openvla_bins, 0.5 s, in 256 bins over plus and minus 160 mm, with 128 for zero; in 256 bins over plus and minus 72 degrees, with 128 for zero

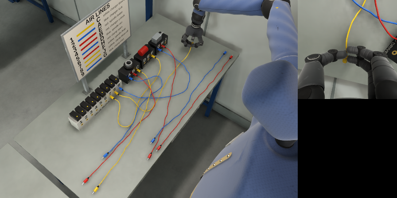R 282 -359 1817, -4 53 85, -95 -27 12, 0, tips 0 -13 158, 15 7 159, -15 10 161. Base. Camera 2230, 0 -56 -83

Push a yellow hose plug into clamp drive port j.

98 122 107 131 95 89 0 128 129 128 128 128 128 128 127 128 128 128 128
